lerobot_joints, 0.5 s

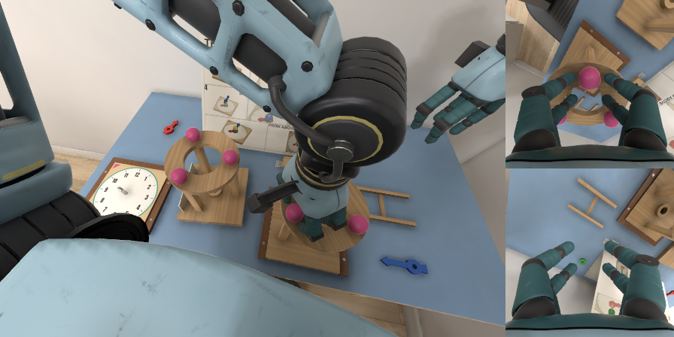R joints 129 42 -115 94 -62 91 94, 482 -202 250, 0 0 -100, -66 75 0, 40, tips 18 -29 131, 19 28 131, -19 27 130, -19 -28 131. L joints 150 14 -110 127 -42 57 134, 259 -14 201, 6 -6 -100, 71 70 -1, 38, tips 18 27 131, 19 -27 131, -19 -27 131, -19 27 131. Torso joints 542. Head 21 58. Camera 117 24 517, 49 19 -85, 36 -93 0
{"right_j1.pos": 129.1, "right_j2.pos": 42.0, "right_j3.pos": -114.9, "right_j4.pos": 93.5, "right_j5.pos": -62.1, "right_j6.pos": 91.3, "right_j7.pos": 94.3, "right_grip.pos": 36, "right_thumb_x.pos": 18.5, "right_thumb_y.pos": -28.6, "right_thumb_z.pos": 130.6, "right_index_x.pos": 18.6, "right_index_y.pos": 28.1, "right_index_z.pos": 130.9, "right_middle_x.pos": -18.6, "right_middle_y.pos": 27.1, "right_middle_z.pos": 130.3, "right_ring_x.pos": -18.6, "right_ring_y.pos": -27.7, "right_ring_z.pos": 130.7, "left_j1.pos": 149.9, "left_j2.pos": 13.8, "left_j3.pos": -110.4, "left_j4.pos": 127.1, "left_j5.pos": -42.2, "left_j6.pos": 56.8, "left_j7.pos": 134.2, "left_grip.pos": 34, "left_thumb_x.pos": 18.3, "left_thumb_y.pos": 27.2, "left_thumb_z.pos": 131.1, "left_index_x.pos": 18.6, "left_index_y.pos": -27.0, "left_index_z.pos": 131.2, "left_middle_x.pos": -18.6, "left_middle_y.pos": -26.9, "left_middle_z.pos": 131.2, "left_ring_x.pos": -18.6, "left_ring_y.pos": 26.7, "left_ring_z.pos": 131.0, "t1.pos": 542.1, "pan.pos": 21.3, "tilt.pos": 58.1}

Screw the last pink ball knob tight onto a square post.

{"right_j1.pos": 129.1, "right_j2.pos": 42.0, "right_j3.pos": -114.9, "right_j4.pos": 93.6, "right_j5.pos": -62.2, "right_j6.pos": 91.3, "right_j7.pos": 94.3, "right_grip.pos": 36, "right_thumb_x.pos": 18.5, "right_thumb_y.pos": -28.4, "right_thumb_z.pos": 130.6, "right_index_x.pos": 18.6, "right_index_y.pos": 27.8, "right_index_z.pos": 130.9, "right_middle_x.pos": -18.6, "right_middle_y.pos": 27.4, "right_middle_z.pos": 130.4, "right_ring_x.pos": -18.6, "right_ring_y.pos": -28.0, "right_ring_z.pos": 130.8, "left_j1.pos": 150.2, "left_j2.pos": 13.7, "left_j3.pos": -110.5, "left_j4.pos": 127.2, "left_j5.pos": -42.2, "left_j6.pos": 56.4, "left_j7.pos": 135.2, "left_grip.pos": 17, "left_thumb_x.pos": 18.3, "left_thumb_y.pos": 15.2, "left_thumb_z.pos": 131.1, "left_index_x.pos": 18.6, "left_index_y.pos": -15.0, "left_index_z.pos": 131.2, "left_middle_x.pos": -18.6, "left_middle_y.pos": -14.8, "left_middle_z.pos": 131.2, "left_ring_x.pos": -18.6, "left_ring_y.pos": 14.7, "left_ring_z.pos": 131.0, "t1.pos": 542.1, "pan.pos": 21.3, "tilt.pos": 58.1}
